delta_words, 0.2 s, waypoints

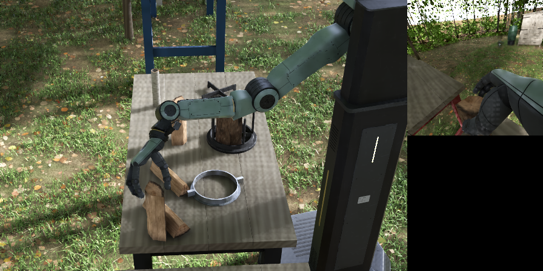R -159 1212 1368, 28 76 -58, -90 1 -43, 72, tips 19 11 149, 27 102 150, 5 102 150, -17 102 145. Base. Camera 1412, 0 59 81, 100 0 0

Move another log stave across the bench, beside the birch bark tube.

R right 1 down 10 near 2 tipaway 0 open 1t500500500i500500500m500500500r500500500 B500500500
